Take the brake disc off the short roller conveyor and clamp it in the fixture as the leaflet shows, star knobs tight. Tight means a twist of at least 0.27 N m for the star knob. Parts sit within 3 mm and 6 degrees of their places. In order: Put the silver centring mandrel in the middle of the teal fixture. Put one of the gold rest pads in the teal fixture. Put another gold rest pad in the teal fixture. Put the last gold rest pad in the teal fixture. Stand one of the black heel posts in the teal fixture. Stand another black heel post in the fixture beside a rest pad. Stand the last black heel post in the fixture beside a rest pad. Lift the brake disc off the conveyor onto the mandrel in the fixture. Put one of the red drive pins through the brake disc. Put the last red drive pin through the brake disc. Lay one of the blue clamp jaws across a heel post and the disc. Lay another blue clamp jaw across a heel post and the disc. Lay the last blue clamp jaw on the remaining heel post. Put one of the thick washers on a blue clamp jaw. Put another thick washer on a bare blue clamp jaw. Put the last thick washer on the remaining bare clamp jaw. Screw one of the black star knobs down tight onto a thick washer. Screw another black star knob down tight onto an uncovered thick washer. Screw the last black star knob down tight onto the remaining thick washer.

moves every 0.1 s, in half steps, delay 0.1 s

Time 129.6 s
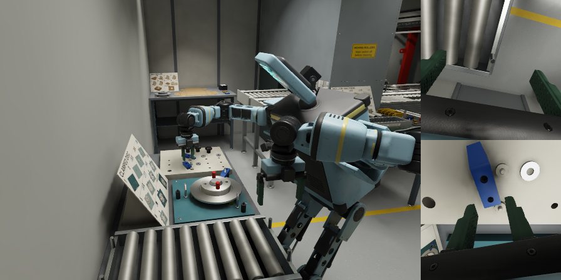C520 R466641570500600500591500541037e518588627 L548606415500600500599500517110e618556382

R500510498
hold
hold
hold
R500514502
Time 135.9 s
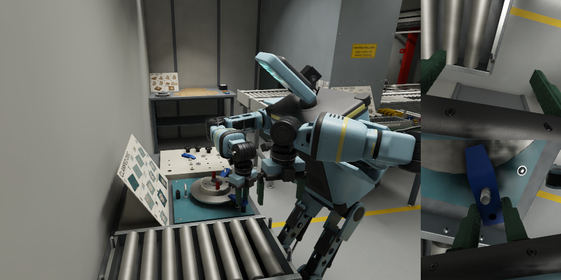C520 R527644472499600501577501563028e504591545 L548606415500600500599500517110e618555382

hold
hold
hold
R500488502
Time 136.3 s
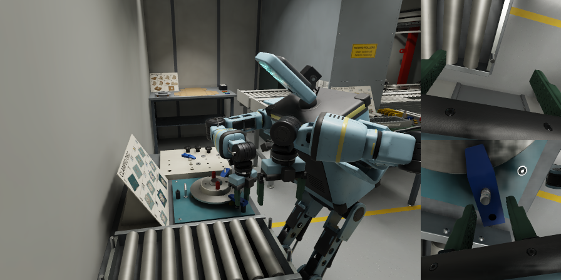C520 R527644472499600501577501563040e504591545 L548606415500600500599500517110e618555382

R500468500
R498450504500504500500e496466506
R494436512500514500497
R483438535500528500500
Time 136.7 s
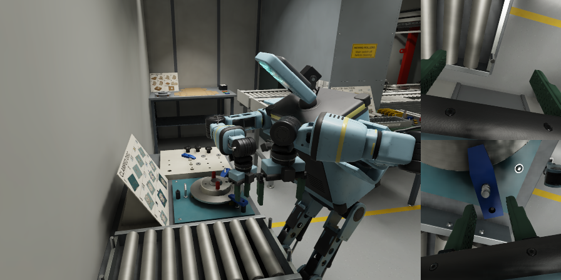C520 R527638473499600500578501562040e504587546 L548606415500600500599500517110e618555382

R470456565500542500500
R459472584500550500500
R455488590500550500500
R455494590500550500500e490492596
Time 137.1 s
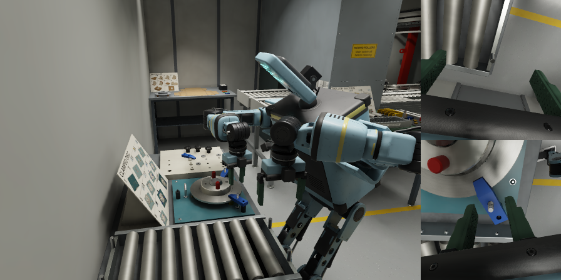C520 R521627485499600500593501537037e500582559 L548606415500600500599500517110e618555382

R457498590500550500500
R457498590502552500500
R455500590502552498500
R455500590500550500500
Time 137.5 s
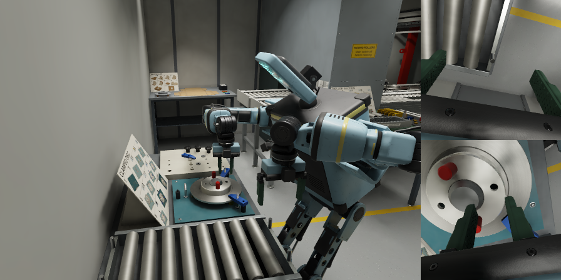C520 R511626506498600500600502498037e499581581 L548606415500600500599500517110e618555382

R455502592500550500500
R457502590500552500500
R455500590500552500500e531498585
R455500590502550500500e535494583
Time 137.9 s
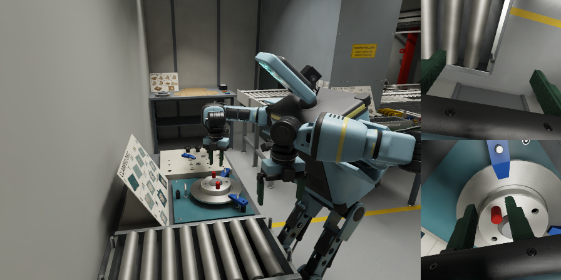C520 R502627526499600500591501459037e504583602 L548606415500600500599500517110e618555382

R457500588502550500500
R455500590500552500500
R455500590500550500500
R455500592500550500500
